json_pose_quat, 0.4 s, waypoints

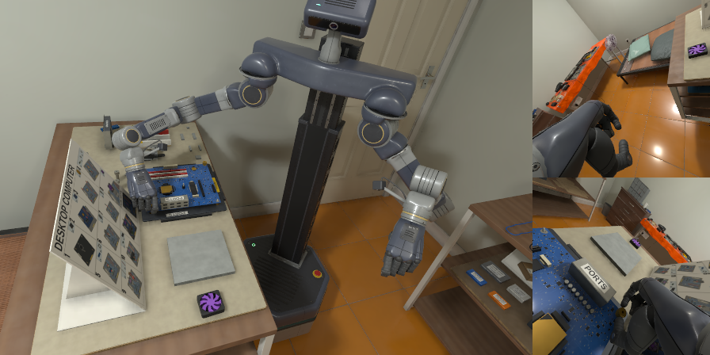R 460 -367 40, 1 2 -100, 50 87 2, 10, tips 18 29 106, 18 64 108, 7 44 67, -10 41 60, -22 41 53. L 433 350 182, 0 0 -100, -100 1 0, 10, tips 18 -29 107, 17 -64 108, 6 -44 74, -10 -40 66, -22 -39 59. Base. Camera 1072 225 797, -77 -27 -58, -42 90 14
{"right": {"position": [0.460, -0.367, 0.040], "rotation": [0.003, 0.259, 0.966, 0.012], "gripper": 0.010, "thumb": [0.018, 0.029, 0.106], "index": [0.018, 0.064, 0.108], "middle": [0.007, 0.044, 0.067], "ring": [-0.010, 0.041, 0.060], "little": [-0.022, 0.041, 0.053]}, "left": {"position": [0.433, 0.350, 0.182], "rotation": [0.001, -0.704, 0.710, 0.000], "gripper": 0.010, "thumb": [0.018, -0.029, 0.107], "index": [0.017, -0.064, 0.108], "middle": [0.006, -0.044, 0.074], "ring": [-0.010, -0.040, 0.066], "little": [-0.022, -0.039, 0.059]}, "base": [0.000, 0.000, 0.000]}

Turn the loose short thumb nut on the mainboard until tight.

{"right": {"position": [0.443, -0.372, 0.036], "rotation": [-0.001, 0.257, 0.966, 0.000], "middle": [0.007, 0.044, 0.074], "ring": [-0.010, 0.041, 0.064], "little": [-0.021, 0.040, 0.059]}, "left": {"little": [-0.021, -0.039, 0.059]}}
